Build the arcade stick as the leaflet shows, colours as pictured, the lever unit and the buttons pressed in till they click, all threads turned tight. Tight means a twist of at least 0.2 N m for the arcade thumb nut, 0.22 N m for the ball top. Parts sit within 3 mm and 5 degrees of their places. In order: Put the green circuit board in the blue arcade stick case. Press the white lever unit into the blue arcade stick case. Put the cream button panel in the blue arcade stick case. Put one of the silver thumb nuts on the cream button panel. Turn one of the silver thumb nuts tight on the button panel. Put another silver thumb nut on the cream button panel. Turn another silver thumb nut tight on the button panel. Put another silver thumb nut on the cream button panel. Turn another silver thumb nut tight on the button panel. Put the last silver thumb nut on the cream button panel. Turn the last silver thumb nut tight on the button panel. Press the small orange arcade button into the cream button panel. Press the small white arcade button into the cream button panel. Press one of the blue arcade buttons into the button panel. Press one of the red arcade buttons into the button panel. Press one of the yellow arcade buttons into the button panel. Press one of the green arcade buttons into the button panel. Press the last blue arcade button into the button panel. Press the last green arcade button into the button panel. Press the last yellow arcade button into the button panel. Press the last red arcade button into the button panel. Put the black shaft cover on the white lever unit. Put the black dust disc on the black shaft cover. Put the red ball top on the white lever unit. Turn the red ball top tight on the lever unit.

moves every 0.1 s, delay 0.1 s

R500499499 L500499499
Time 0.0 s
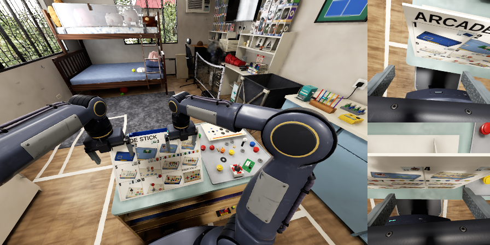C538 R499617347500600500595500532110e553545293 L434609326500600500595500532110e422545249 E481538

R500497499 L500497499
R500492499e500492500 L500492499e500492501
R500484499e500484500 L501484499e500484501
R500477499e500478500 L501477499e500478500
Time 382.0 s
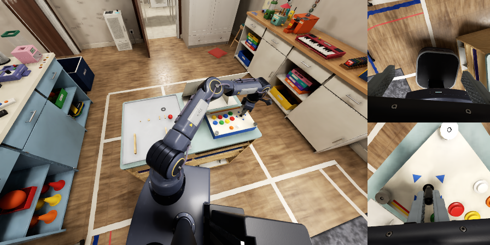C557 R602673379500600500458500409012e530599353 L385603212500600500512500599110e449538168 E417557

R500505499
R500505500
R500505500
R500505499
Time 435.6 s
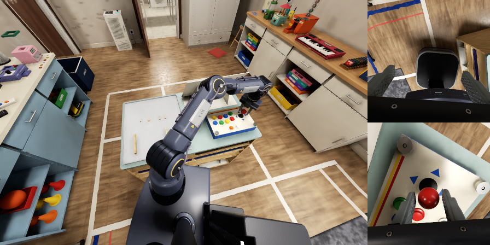C557 R602671379500600500580500439042e531594351 L385603212500600500512500599110e449538168 E417557

R500499499500447500500
R500499499500446500500
R500499500501446499500e501497499
R500499500501446500500
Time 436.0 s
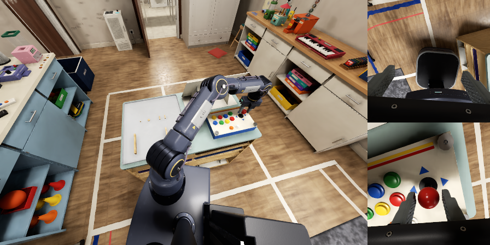C557 R602670379500600500599500512042e533592349 L385603212500600500512500599110e449538168 E417557

R500499499500446500500
R500499499500446500500
R499499499500449499500
R499499499500466499500
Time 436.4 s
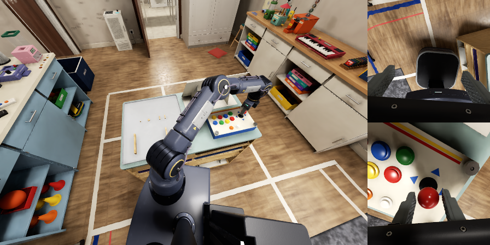C557 R602670379500600500563500578042e534591348 L385603212500600500512500599110e449538168 E417557

R500499499500484500500
hold
hold
hold
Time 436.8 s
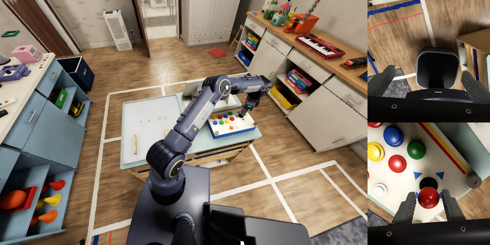C557 R602670379500600500544500590042e534590347 L385603212500600500512500599110e449538168 E417557

R499500499500500500460
R500501499500500500460
R500502500500500500460
hold
R499501499
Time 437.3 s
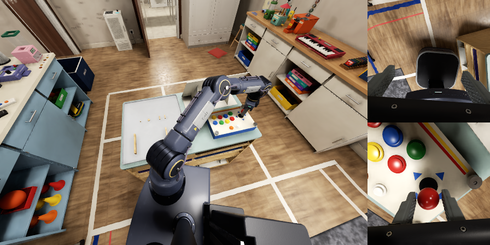C557 R602671379500600500544500590035e534590347 L385603212500600500512500599110e449538168 E417557

R500501499501500500490
R500502499501500500490
R500502499501502500490
R500502499500508499500
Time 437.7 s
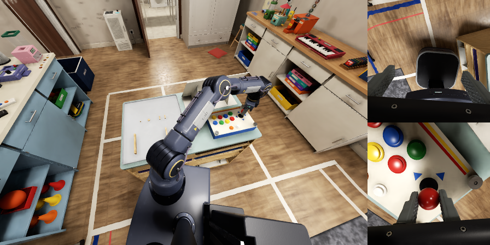C557 R602671379500600500544500590033e535591347 L385603212500600500512500599110e449538168 E417557

R500502499500517499500
R500502499501533500500
R500502500501547500500
R500502500500554500500
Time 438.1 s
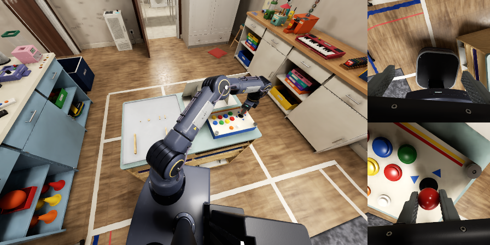C557 R602671379500600500571500571033e534591347 L385603212500600500512500599110e449538168 E417557

R500502499500555500500e495507506
R500502499500555500500
R500502499500555500500
R500502499500556500500
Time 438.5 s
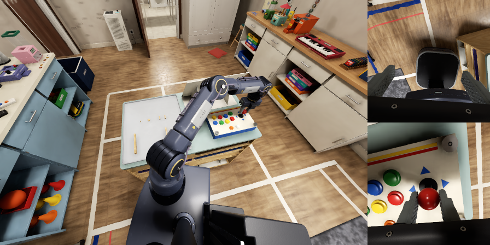C557 R602671379500600500600500501033e533593349 L385603212500600500512500599110e449538168 E417557

R500502500500555500500
R500502499500554500500
R500502499500554500500
R500502499500556500500
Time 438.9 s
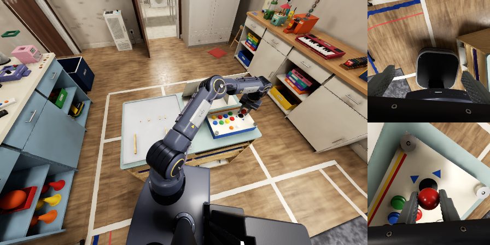C557 R602671379500600500572500431033e532594351 L385603212500600500512500599110e449538168 E417557

R500502499500556500500e497508505
R500502499500555500500
R500502499500555500500
R500502499500555500500
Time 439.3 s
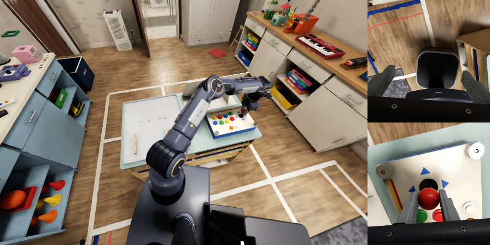C557 R602671379500600500502500400033e531596352 L385603212500600500512500599110e449538168 E417557

R500502499500555500500
R500502499500556500500
R500502499500555500500
R500502499500556500500e498509504
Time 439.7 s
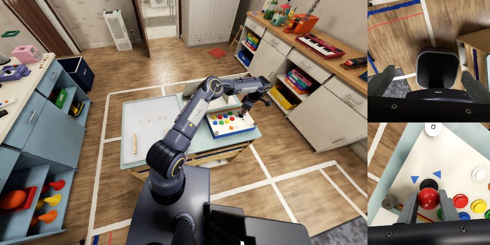C557 R602671379500600500431500427033e530598353 L385603212500600500512500599110e449538168 E417557

R500502499500556500500
R500502499500555500500
R500502499500555500500
R500502499500554500500
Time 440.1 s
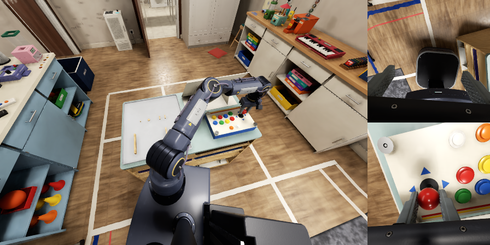C557 R602671379500600500400500498033e529600354 L385603212500600500512500599110e449538168 E417557

R500502499500555500500
R500502499500555500500
R500502499500552500510
R500501499500534500500e498505502
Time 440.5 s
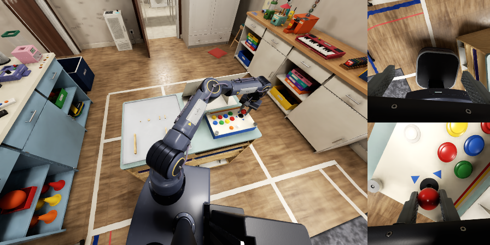C557 R602671379500600500427500569033e529601354 L385603212500600500512500599110e449538168 E417557

R500501499500515500500
R500501499500505500500
hold
hold
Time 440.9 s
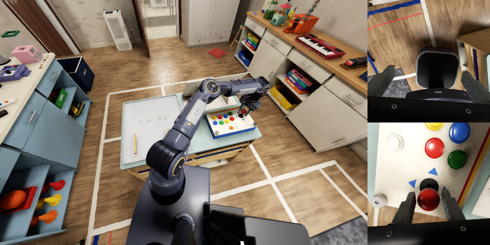C557 R602672379500600500444500583043e529603355 L385603212500600500512500599110e449538168 E417557

hold
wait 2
R499497500501492500500
R499494500501482500500
R500495499500467500500
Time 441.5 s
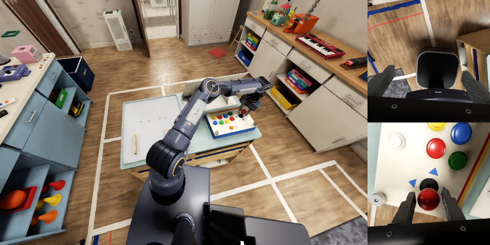C557 R602672379500600500438500579043e529602355 L385603212500600500512500599110e449538168 E417557

R500497499500454500500
R500499499500447500500
R500499499500446499500e500498500
R500500499500446500500
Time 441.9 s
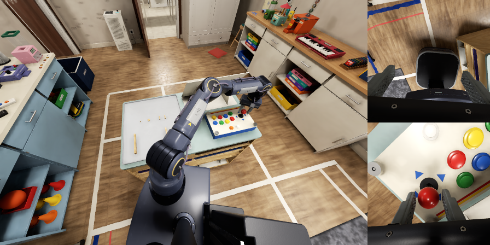C557 R602671379500600500403500524043e529600354 L385603212500600500512500599110e449538168 E417557

R499500500500446500500
R500499499500445500500
R500499499500445500500
R500499499500446500500
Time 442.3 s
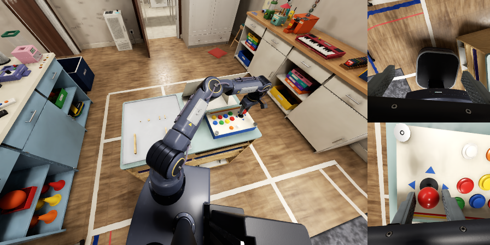C557 R602671379500600500414500449043e529598353 L385603212500600500512500599110e449538168 E417557

R500499499500446500500e501498499
R500499499500446500500
R499499499500446500500
R500499499500446500500
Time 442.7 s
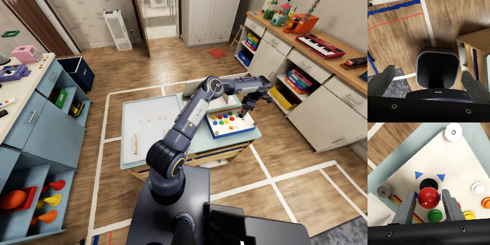C557 R602671379500600500474500403043e530597352 L385603212500600500512500599110e449538168 E417557

R500499499500445500500
R500499500500446500500
R500499499500446500500e501498498
R500499499500446500500
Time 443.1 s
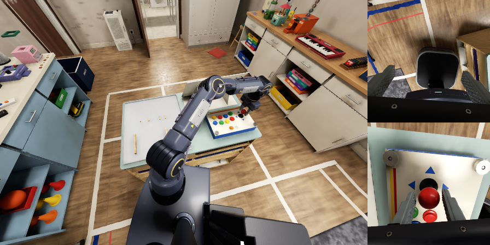C557 R602671379500600500550500413043e531595351 L385603212500600500512500599110e449538168 E417557

R499499499500446500500
R500499499500445500500
R500499499500445500500
R500499499500446500500
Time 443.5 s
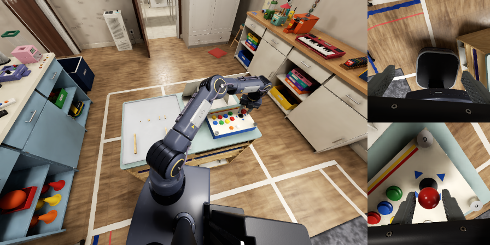C557 R602671379500600500597500474043e532593350 L385603212500600500512500599110e449538168 E417557

R500499499500447500500
R499499499500447500500e501498499
R500499499501446500500
R499499500501444500500
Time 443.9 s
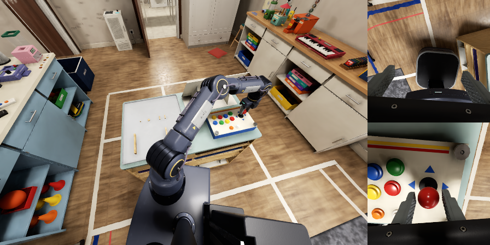C557 R602671379500600500587500549043e533592348 L385603212500600500512500599110e449538168 E417557

R500499499500449499500
R500499499500466499500
R500499499500485500500
hold
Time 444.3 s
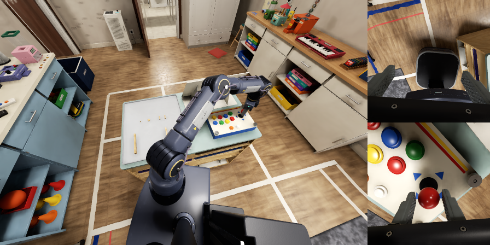C557 R602671379500600500545500589043e534590347 L385603212500600500512500599110e449538168 E417557

R500499499500499500500
hold
hold
R499500500500501500460
R499501500500501500460
